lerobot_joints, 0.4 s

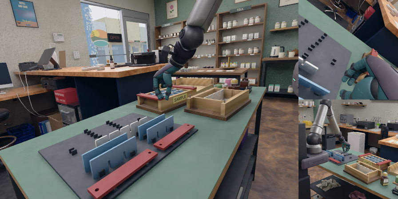R joints -21 35 -9 115 54 -9 -34, 541 99 132, 1 1 -100, 100 -9 1, 14, tips 15 32 125, 24 61 126, 6 62 125, -10 40 66, -22 39 60. Torso joints 758. Base. Camera 178 621 291, 62 -74 -26, -78 -63 -8
{"j1.pos": -21.5, "j2.pos": 34.9, "j3.pos": -8.6, "j4.pos": 115.3, "j5.pos": 53.5, "j6.pos": -9.2, "j7.pos": -34.0, "grip.pos": 15, "thumb_x.pos": 15.1, "thumb_y.pos": 32.2, "thumb_z.pos": 124.9, "index_x.pos": 23.8, "index_y.pos": 60.9, "index_z.pos": 125.5, "middle_x.pos": 6.3, "middle_y.pos": 61.6, "middle_z.pos": 125.4, "ring_x.pos": -10.3, "ring_y.pos": 40.3, "ring_z.pos": 65.8, "little_x.pos": -21.6, "little_y.pos": 39.3, "little_z.pos": 60.0, "t1.pos": 757.6, "forward.pos": 0.0, "left.pos": 0.0, "turn_left.pos": 0.0}

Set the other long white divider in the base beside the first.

{"j1.pos": -56.4, "j2.pos": 47.2, "j3.pos": -41.6, "j4.pos": 105.9, "j5.pos": 70.7, "j6.pos": 8.1, "j7.pos": -30.3, "grip.pos": 14, "thumb_x.pos": 15.1, "thumb_y.pos": 32.3, "thumb_z.pos": 124.9, "index_x.pos": 23.8, "index_y.pos": 60.9, "index_z.pos": 125.5, "middle_x.pos": 6.1, "middle_y.pos": 62.2, "middle_z.pos": 125.4, "ring_x.pos": -10.4, "ring_y.pos": 40.5, "ring_z.pos": 65.8, "little_x.pos": -21.4, "little_y.pos": 39.3, "little_z.pos": 59.9, "t1.pos": 757.6, "forward.pos": 0.1, "left.pos": 0.0, "turn_left.pos": 0.0}
